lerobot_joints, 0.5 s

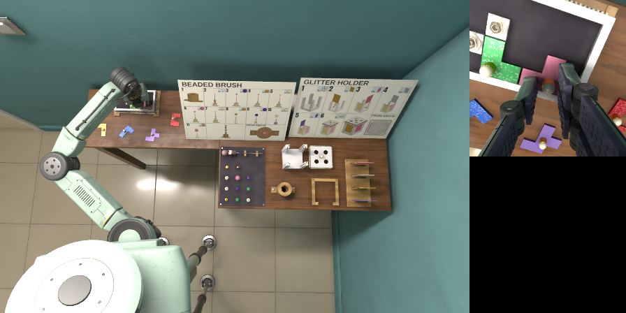R joints -50 93 80 97 -94 -99 121, 750 19 66, 0 0 -100, 21 -98 0, 20. Torso joints 605. Base. Camera 291 -311 1296, 18 -2 -98, -7 -100 1
{"j1.pos": -50.4, "j2.pos": 93.3, "j3.pos": 80.2, "j4.pos": 96.8, "j5.pos": -94.4, "j6.pos": -99.2, "j7.pos": 120.7, "grip.pos": 16, "t1.pos": 605.1, "forward.pos": 0.0, "left.pos": 0.0, "turn_left.pos": 0.0}

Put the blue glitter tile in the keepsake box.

{"j1.pos": -52.5, "j2.pos": 97.8, "j3.pos": 79.0, "j4.pos": 97.2, "j5.pos": -99.2, "j6.pos": -99.6, "j7.pos": 115.2, "grip.pos": 16, "t1.pos": 604.9, "forward.pos": -0.1, "left.pos": -0.2, "turn_left.pos": 0.0}
